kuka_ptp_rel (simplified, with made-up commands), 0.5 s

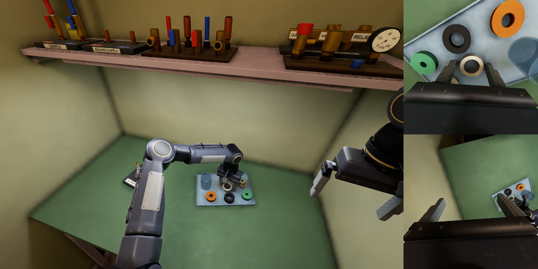R joints -37 4 -9 85 -17 100 27, 356 -165 416, 0 0 -100, 0 100 0, 110. L joints 17 68 46 74 -69 72 39, 575 127 27, 0 0 -100, 9 100 0, 63. Torso joints 513. Base. Camera 52 36 741, 73 33 -60, 41 -91 0

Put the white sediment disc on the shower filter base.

L: PTP_REL {A1 0.03, A2 0.46, A3 -0.43, A4 0.03, A5 -0.19, A6 -0.53, A7 0.11}
L: GRIP(45.1)
